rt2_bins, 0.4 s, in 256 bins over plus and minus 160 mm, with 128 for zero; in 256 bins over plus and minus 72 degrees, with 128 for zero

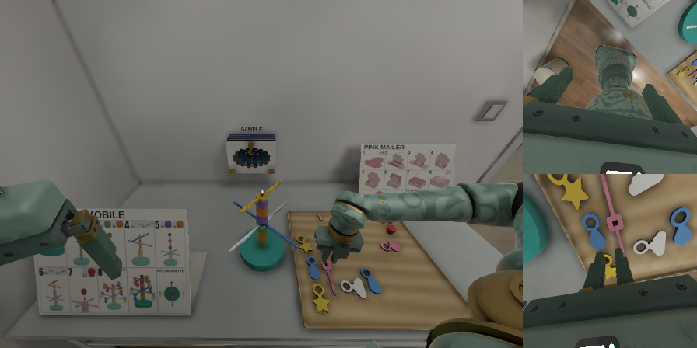R 317 -363 99, 3 1 -100, -52 -85 -2, 17. L 325 124 398, 0 0 -100, 0 -100 0, 110. Base. Head -27 34. Camera 136 -41 616, 73 -38 -57, -46 -89 0

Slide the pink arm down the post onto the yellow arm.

0 119 119 114 124 124 134 217 128 128 128 128 128 128 0 128 128 128 128 128
